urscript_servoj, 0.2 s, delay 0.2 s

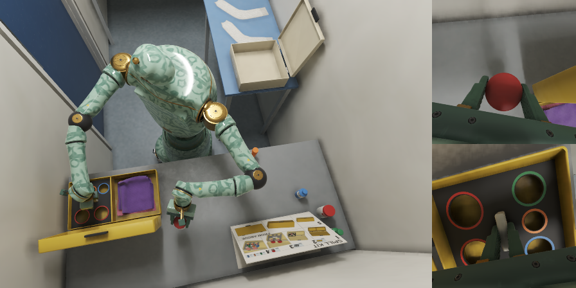R joints 98 5 -102 48 112 -94 123, 658 -96 56, 14 -15 -98, -76 -65 -1, 13. L joints 99 67 -86 120 93 -100 104, 533 335 164, 47 16 -87, 31 -95 0, 55. Torso joints 259. Base. Camera 563 442 1304, -35 -13 -93, -50 86 7
servoj([1.7056, 0.0823, -1.7770, 0.8400, 1.9538, -1.6463, 2.1536]) # right
rq_move(224) # right
servoj([1.7279, 1.1608, -1.5017, 2.0967, 1.6178, -1.7457, 1.8094]) # left
rq_move(128) # left
set_torso([0.259])
set_base([0.000, 0.000, 0.0000])

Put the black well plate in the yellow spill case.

servoj([1.6976, 0.0677, -1.7820, 0.8182, 1.9485, -1.6490, 2.1490]) # right
rq_move(255) # right
servoj([1.7285, 1.1605, -1.5012, 2.0966, 1.6188, -1.7466, 1.8096]) # left
rq_move(151) # left
set_base([0.000, 0.000, -0.0002])
